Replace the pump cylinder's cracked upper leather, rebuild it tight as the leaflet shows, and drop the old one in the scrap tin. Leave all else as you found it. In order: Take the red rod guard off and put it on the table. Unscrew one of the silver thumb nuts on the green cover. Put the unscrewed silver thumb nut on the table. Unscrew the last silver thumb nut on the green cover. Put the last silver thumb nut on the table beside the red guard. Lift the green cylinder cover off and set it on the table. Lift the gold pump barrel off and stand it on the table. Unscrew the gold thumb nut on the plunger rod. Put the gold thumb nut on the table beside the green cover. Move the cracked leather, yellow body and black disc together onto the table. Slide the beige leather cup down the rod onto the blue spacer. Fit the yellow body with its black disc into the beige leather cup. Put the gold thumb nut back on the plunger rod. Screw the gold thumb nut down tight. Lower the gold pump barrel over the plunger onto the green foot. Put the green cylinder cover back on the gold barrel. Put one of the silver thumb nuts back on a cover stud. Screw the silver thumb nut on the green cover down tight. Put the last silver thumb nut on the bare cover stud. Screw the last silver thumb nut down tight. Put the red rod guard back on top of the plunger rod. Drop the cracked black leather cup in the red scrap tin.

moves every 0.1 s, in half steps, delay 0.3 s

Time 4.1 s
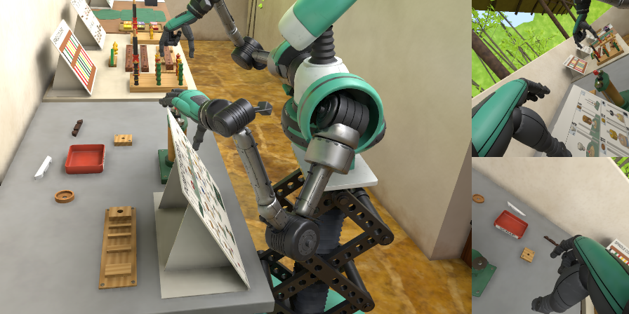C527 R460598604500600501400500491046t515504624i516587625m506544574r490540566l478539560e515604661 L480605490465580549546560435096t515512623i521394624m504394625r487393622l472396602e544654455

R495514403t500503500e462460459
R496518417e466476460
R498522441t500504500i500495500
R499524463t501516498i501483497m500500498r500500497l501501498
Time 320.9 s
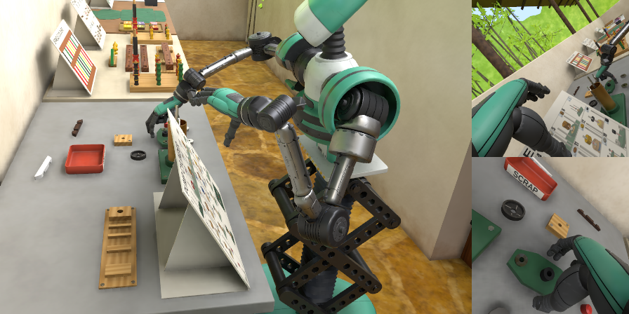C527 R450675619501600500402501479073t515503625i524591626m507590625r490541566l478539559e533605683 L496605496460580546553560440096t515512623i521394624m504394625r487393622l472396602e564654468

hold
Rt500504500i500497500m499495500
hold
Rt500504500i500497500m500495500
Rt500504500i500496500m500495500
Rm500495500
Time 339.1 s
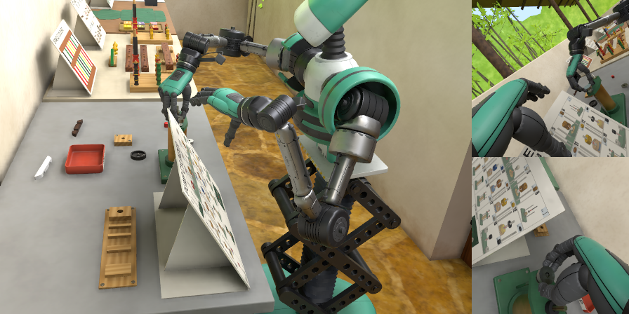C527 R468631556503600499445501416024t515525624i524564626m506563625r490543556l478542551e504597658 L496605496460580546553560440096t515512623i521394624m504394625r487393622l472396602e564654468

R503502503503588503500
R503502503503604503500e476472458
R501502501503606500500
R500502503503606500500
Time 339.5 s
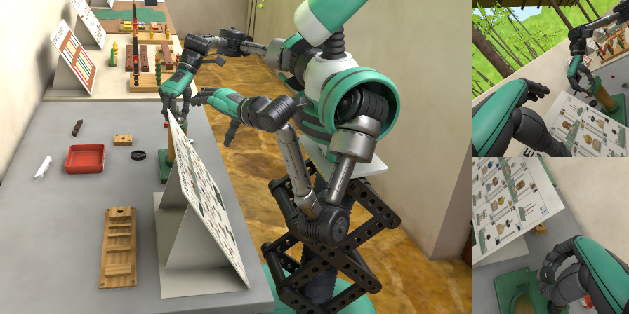C527 R468631556502600499429500430024t515525624i524564626m506564625r490543556l478542551e502595656 L496605496460580546553560440096t515512623i521394624m504394625r487393622l472396602e564654468

R501502501503606500500e466476411
R501502501501604499500e477448407
R501502501503598497500e490428417
R501500501504562498500e498448443
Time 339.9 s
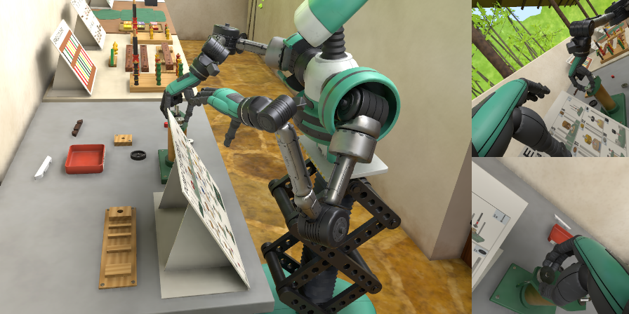C527 R469631556500600499400500501024t515525624i524564626m506564625r490543556l478542551e496590640 L496605496460580546553560440096t515512623i521394624m504394625r487393622l472396602e564654468

R501500501503522500500
hold
hold
R500502500501498499500t502511498i499493498m500495499e501492499
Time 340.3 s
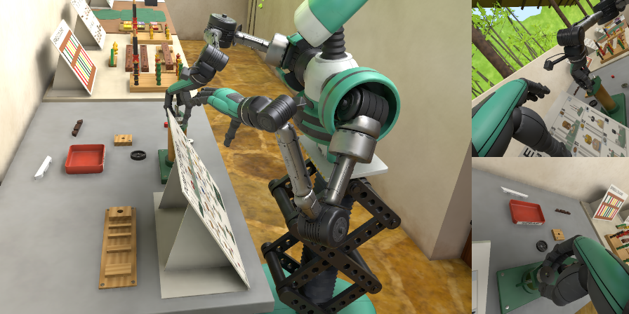C527 R469631556500600499416500554024t515525624i524564626m506564625r490543556l478542551e494580629 L496605496460580546553560440096t515512623i521394624m504394625r487393622l472396602e564654468

R501502499500488500500t500504499i500498499m500498499e506482508
R501502499500448500500t499500500i500501500m500501500e515478542
R501502499500406500500t500499500i500501500m500502500
R501502499497388500500t500498500i500502500m500502500
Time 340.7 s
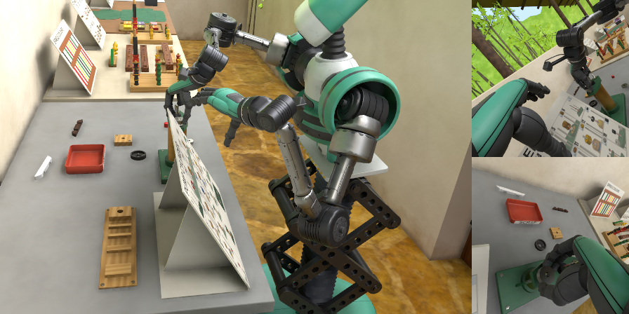C527 R469631556500600500415500553024t515525624i524564626m506564625r490543556l478542551e495579629 L496605496460580546553560440096t515512623i521394624m504394625r487393622l472396602e564655468

R501500499497384500500t500497500i500502500m500502500
R501498499499386501500t500495500i499506500m500506500r500499501l500499501
R503498500497388503500t500498500i499506500m500506500r501497503
R501496501496394502500i499504500r500498506l500499504
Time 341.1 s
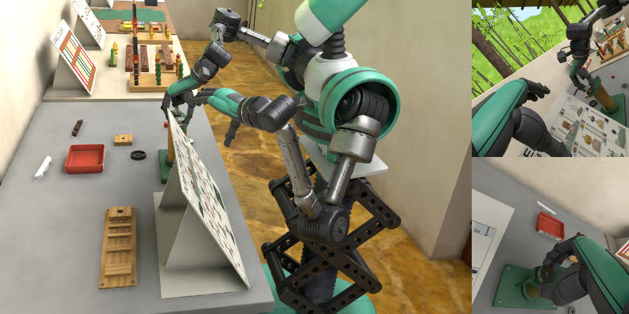C527 R469631556501600500401501489029t515523624i525567626m506567625r490543556l478542551e500581648 L496605496460580546553560440096t515512623i521394624m504394625r487393622l472396602e564654468

R499496501497400500500t500501500m500501500r500499505l501499504
R499498501497404500500t500501500i500499500l501499506e502522507
R499498501497404500500r500500502
R499496501497402500500r500500502l500499504e481518474
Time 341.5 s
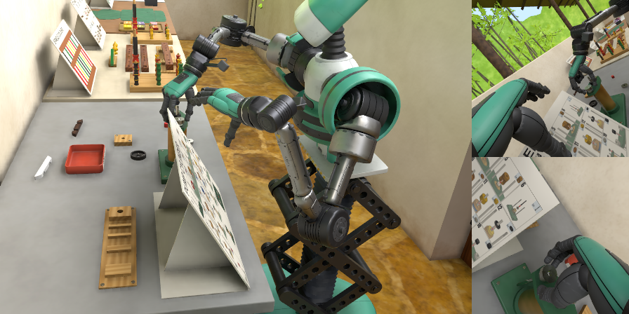C527 R469631556500600501440501420038t515520624i523573626m506573625r490540560l478540553e505589658 L496605496460580546553560440096t515512623i521394624m504394625r487393622l472396602e564654468

R500498500499394499500r500500502l500500502
R500498500499388499500r500500502
R501498499499384499500r500500502e460516414
R500498500499384499500
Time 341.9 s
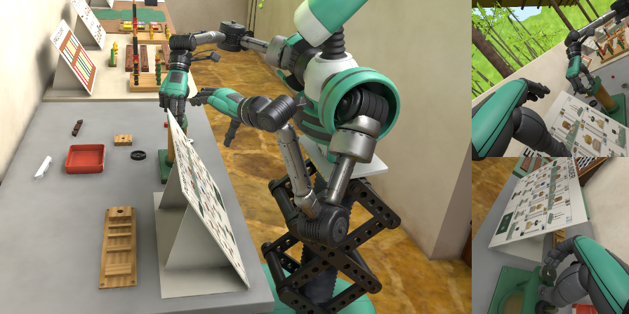C527 R469631557499600501509501400036t515521624i524572626m506572625r490540564l478539559e501593653 L496605496460580546553560440096t515512623i521394624m504394625r487393622l472396602e564654468

R500498500499384499500e470498392
R503500500500386500500
R503498500501390501500e490474403
R501500499501396501500e499442411
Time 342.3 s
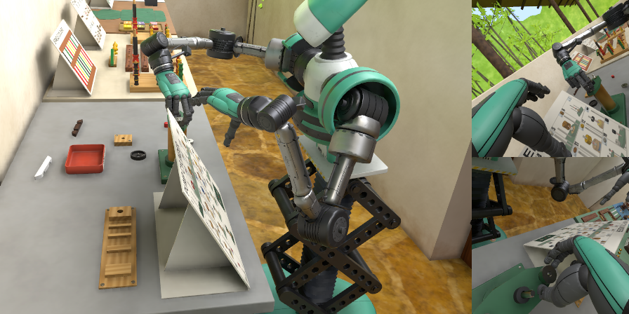C527 R469631557500600499581500441036t515521624i524572626m506572625r490540566l478539559e493595633 L496605496460580546553560440096t515512623i521394624m504394625r487393622l472396602e564654468

R501498499501400501500e511408418
R501496499501402501500e525400427
R499496501501422501500e526424443
R500498503501460499500
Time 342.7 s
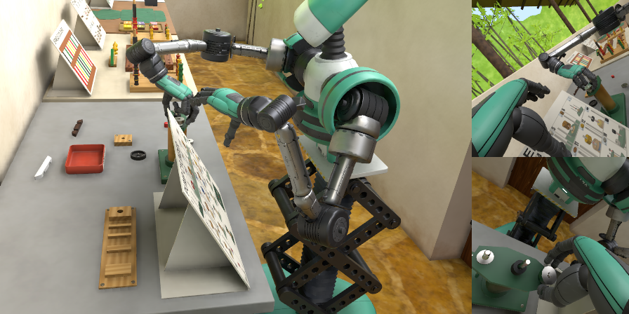C527 R469632556500600498598500518036t515521624i524572626m506572625r490540566l478539559e493584614 L496605496460580546553560440096t515512623i521394624m504394625r487393622l472396602e564654468

R499498501500490500500
R499500501
hold
Rt500505500i500494500m500495500
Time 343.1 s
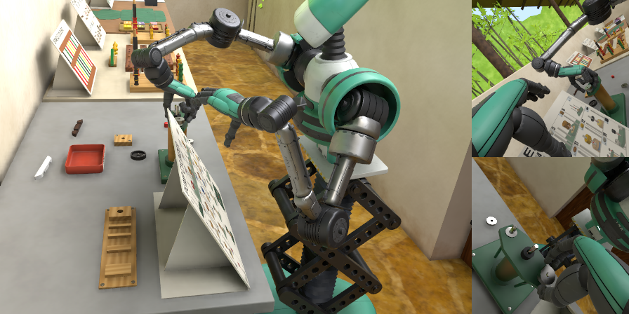C527 R469631557501600499581500559036t515521624i524572626m506572625r490540566l478539559e496574607 L496605496460580546553560440096t515512623i521394624m504394625r487393622l472396602e563654468

R501500499500504500500
R501500499500506500500t500505500i500495500m500495500
R501500501500506500500t500504499i500498499m500499499
R501500501500528500500t501518495i499492497m500494497r500501498l501500498
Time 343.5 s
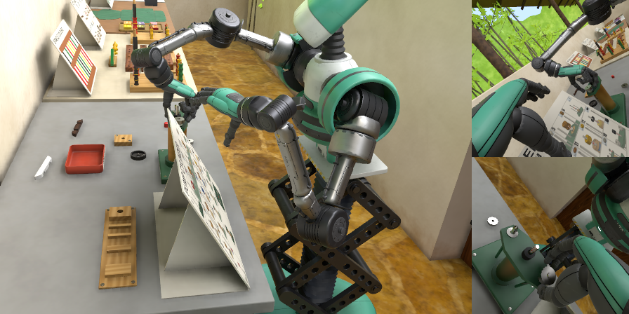C527 R469631557500600499581500558032t515523625i524569626m506570625r490540566l478539559e496574607 L496605496460580546553560440096t515512623i521394624m504394625r487393622l472396602e563654468

R501500501501570499500t503532488i498485494m499487494r500500497e497504533
R501498501501602499500t505542480i497480492m499482492r500500497l501500497
R504498501501614499500t506542480i497480493m499482492r500500497
R504498501500614497500t507542480i497478492m500481492r500500497l500500498e499524606
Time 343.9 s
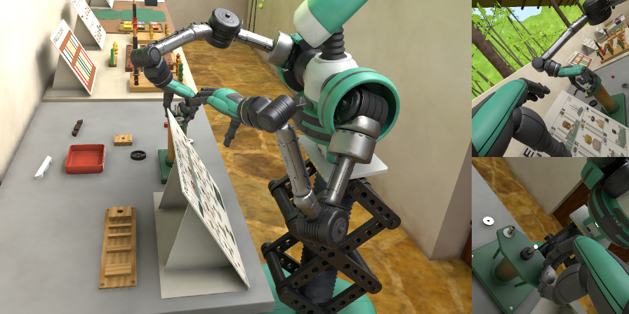C527 R469631556500600499590500543025t515525624i524565625m506566624r490540565l479539558e495575610 L496605496460580546553560440096t515512623i521394624m504394625r487393622l472396602e564654468

R504496501499614499500t507539482i497480493m500482493r500500497l500500498e504538619
R503496500500616500500t507534486i497484495m500486495r500500497l500500498
R503496500500618500500t507526491i497488496m500489496r500501497l500501498
R501498499499616499500t506518495i498491497m501493497r500501497l500501498
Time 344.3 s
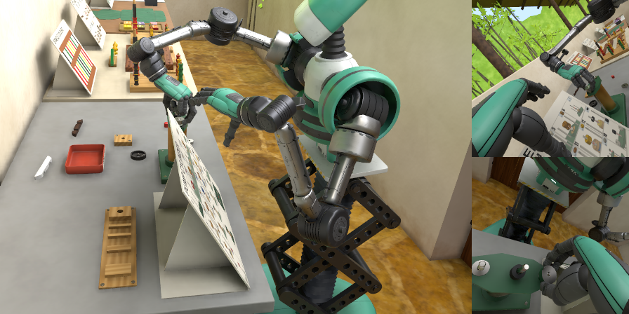C527 R469632557500600500593500463022t512527624i524563625m506565624r490540561l479540556e495579631 L496605496461580546553560440096t515512623i521394624m504394625r487393622l472396602e563655468

R501498499499616499500t505512497i499494498m501495498l500501498
R501498499499610499500t505509498i499496499m500497499r500501498l500501498e550450558
R503498497499598499500t504507498
R503498497500590500500t504512497i499494498m500495498r500502499
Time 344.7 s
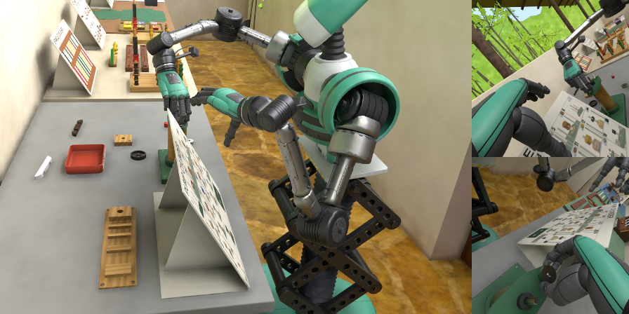C527 R469632556500600501532501405024t514527624i524565625m506566624r490541558l478541553e503577651 L496605496460580546553560440096t515512623i521394624m504394625r487393622l472396602e563655468

R503500497500584500500t504521494i499489497m500491497r499501500e542412482
R503500497500578500500t505532488i498484494m500486494
R501498499501574501500t505536485i497482494m500484493e537416449
R501500499501578501500i497483494r500501500e516452457
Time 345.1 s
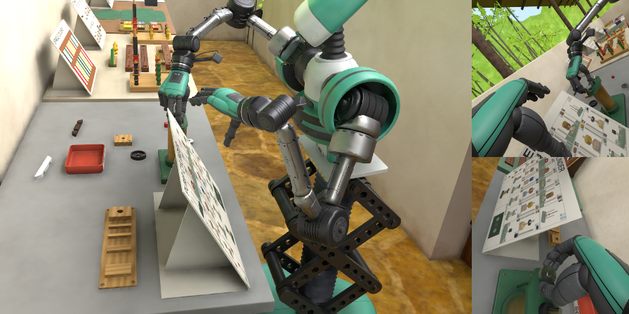C527 R469631556501600500461500408025t515526624i523565625m506566624r490542556l478541551e512561653 L496605496461580546553560440096t515512623i521394624m504394625r487393622l472396602e564654468

R501500499501584501500t506534486e489492468
R500500500500590500500t506530489i498485495m499486495e468516467
R500500500501600499500t506525492i498487496m499488496e466508440
R500500500501610499500t505520494i498490497m500491497r500500499
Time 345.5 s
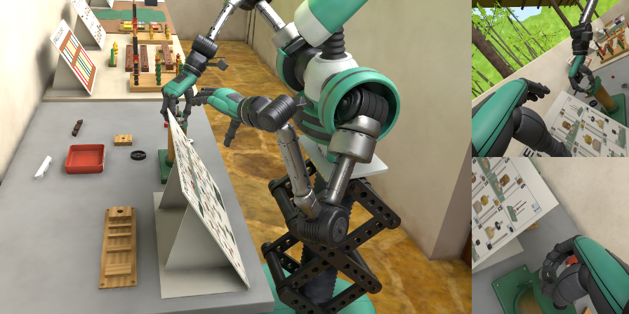C527 R469631556501600500417500444023t514527624i524564625m506566624r490543556l478541551e515551645 L496605496460580546553560440096t515512623i521394624m504394625r487393622l472396602e564654468

R501500499503614500500t503515496i498492498m500494498e487480389
R501500499504608498500t502511498i499494499m500496499
R503500500503568500500t502510498i499495499
Rt502512497i499493498m500495498
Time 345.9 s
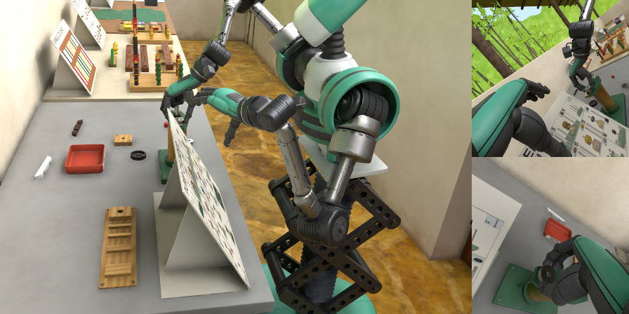C527 R468631556501600498401501516023t516527624i524565625m506565624r490543556l478541551e510550628 L496605496460580546553560440096t515512623i521394624m504394625r487393622l472396602e564654468

R503500500501504499500m500494498
Rt502515496i498491497m500493497
Rt502519495i498489497m500491497
Rt502516496i498491498m500492498
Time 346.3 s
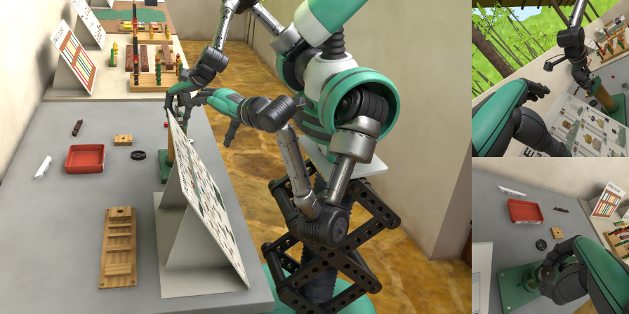C527 R469631556500600499416500554024t516527624i524565625m506566624r490543556l478541551e509550620 L496605496460580546553560440096t515512623i521394624m504394625r487393622l472396602e564654468

R501500501500498500500t501505499i500497499m500497499
R500500500500488500500t500499500i500501500m500501500
R500500500499448501500t500498500i500501500m500501500e507496545
R501500499499408501500t500498500i500502500m500502500
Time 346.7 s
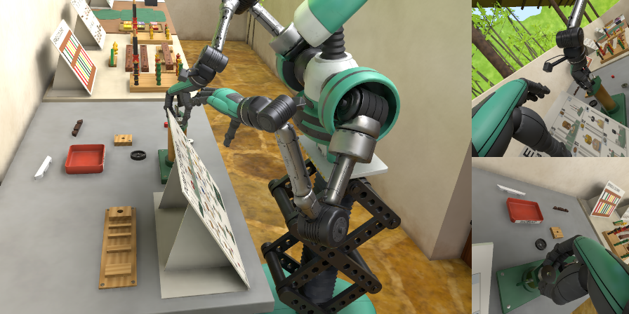C527 R469631556500600500416501554024t516527624i524566626m505566625r490543556l478541551e509550620 L496605496460580546553560440096t515512623i521394624m504394625r487393622l472396602e564654468

R501498501499388501500t500498500i500502500m500502500e510520606
R501500501497386500500t500497500i500503500m500504500
R500498500497394500500e507546597
R500498500499402501500t499498500i500503500m500501500r500498502l500499501
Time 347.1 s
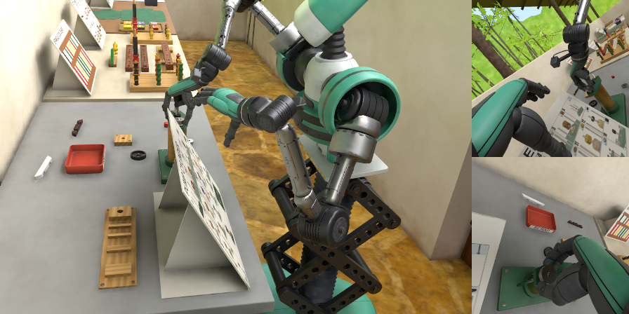C527 R469631556501600500401501510029t517524624i524568626m505569625r490543556l478541551e511551635 L496605496460580546553561440096t515512623i521394624m504394625r487393622l472396602e564654468

R500498500497408503500m501500500r500499504l500499503
R500498500496412502500r500497505l501497504e489574553
R499498501497414500500r500499506l501499505e476598540
R497500503497412500500t499500500m500501501e468612525
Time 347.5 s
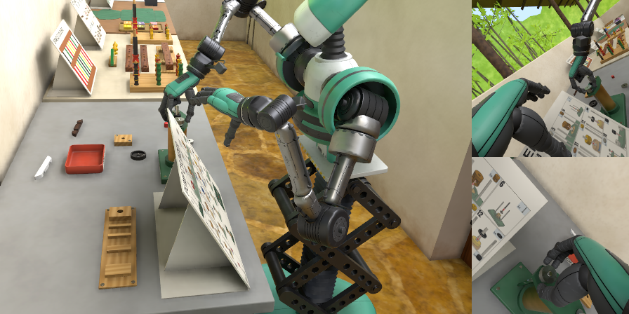C527 R469631556501600501422501438035t516522624i524571626m505572625r490542557l478541552e511562652 L496605496460580546553560440096t515512623i521394624m504394625r487393622l472396602e564654468

R496500504497408500500r500501503l500501503e466608501
R499500504500404500500r500500502l500500502e462596476
R500500503500396500500r500500502
R501500501499388499500r500500502l501500501
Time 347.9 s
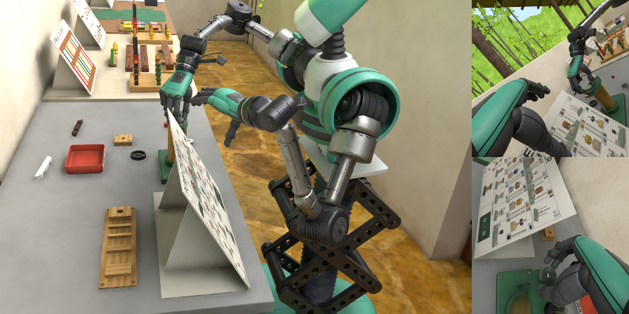C527 R469631556500600500476500403036t515522624i524572626m506572625r490540563l478539557e505583657 L496604496460580546553560440096t515512623i521394624m504394625r487393622l472396602e564654468

R500498500499384499500e459516409
R500500500499382499500e463500396
R501500499500384500500l500500501e471490391
R501500499500384500500
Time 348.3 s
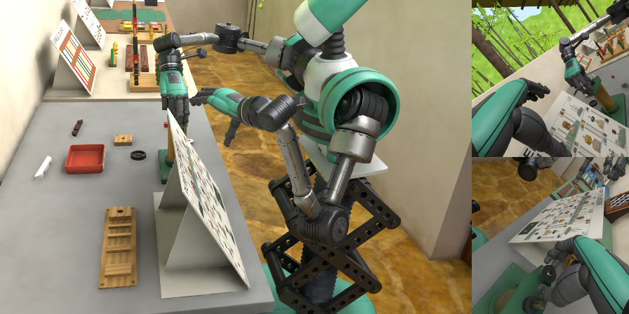C527 R469632557500600500552500415036t515521624i524572626m506573626r490540566l479539559e496593643 L496605496460580546553560440096t515512623i521394624m504394625r487393622l472396602e564654468

R501498499500384500500e491474396
R501500499501386501500e504436405
R501498499503390503500e518406413
R500496500501404501500e526408428 Le501500499
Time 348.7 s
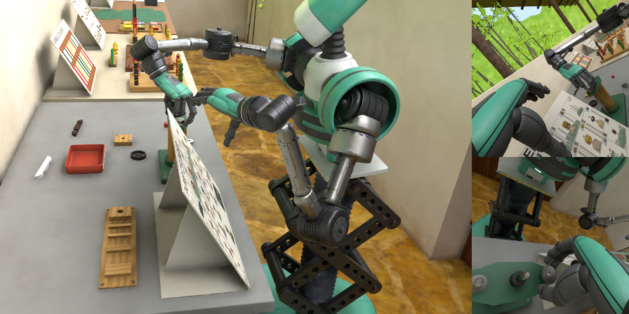C527 R469632556500600498599499485036t515521624i524572626m506573626r490541566l479539560e492591621 L496605496460580546553560440096t515512623i521394624m504394625r487393622l472396602e564654468

R500496503501444501500
R500496503501480501500
R497500503
hold
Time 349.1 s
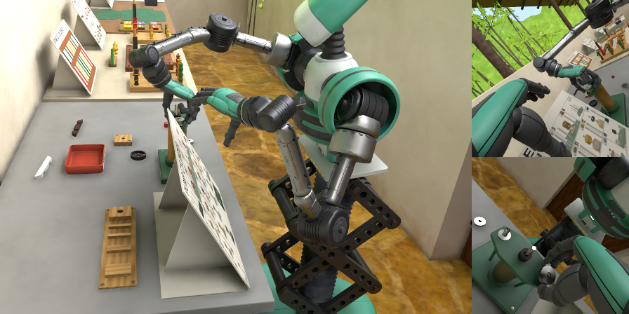C527 R469632556501600499583500556036t515521624i524572626m506573626r490541566l479539560e496575607 L496605496460580546553560440096t515512623i521394624m504394625r487393622l472396602e564654468

Rt500503500i499496500m500496500
R503498500500504500500t500505500i499494500m500494500
R503498500500506500500t500505500i500494500m500494500e501494499
R500500500500508500500t500506499i500498499m500498499l500500499
